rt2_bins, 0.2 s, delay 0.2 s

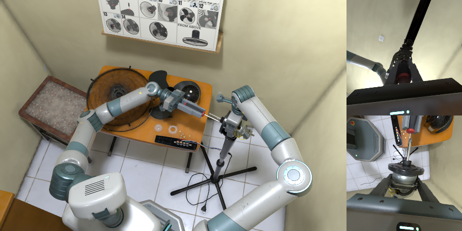R 640 -181 984, 0 -2 -100, 100 -2 0, 81. L 640 -17 953, 0 -100 2, 87 -1 -49, 30. Base. Camera 37 -262 2259, 36 24 -90, 50 -87 -3

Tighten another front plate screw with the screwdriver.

0 128 128 128 128 128 128 113 128 128 129 128 48 130 215 128 128 128
